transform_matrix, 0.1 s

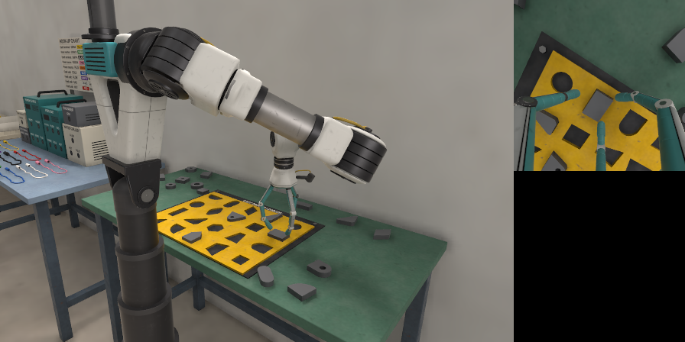R 422 -129 48, 3 1 -100, -99 -14 -3, 69, tips 0 -47 199, 31 22 198, -31 22 198. Base. Camera -358 -816 572, 66 68 -31, 72 -69 0
matrix: 0.145 -0.989 0.025 0.422 -0.989 -0.145 0.005 -0.129 -0.001 -0.025 -1.000 0.048; gripper: 0.069; thumb: 0.000 -0.047 0.199; index: 0.031 0.022 0.198; middle: -0.031 0.022 0.198
base: 0.000 0.000 0.000

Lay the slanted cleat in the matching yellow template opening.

matrix: 0.289 -0.957 0.023 0.471 -0.957 -0.289 0.010 -0.175 -0.003 -0.025 -1.000 0.053; gripper: 0.102; thumb: 0.000 -0.064 0.199; index: 0.050 0.030 0.199; middle: -0.050 0.029 0.199
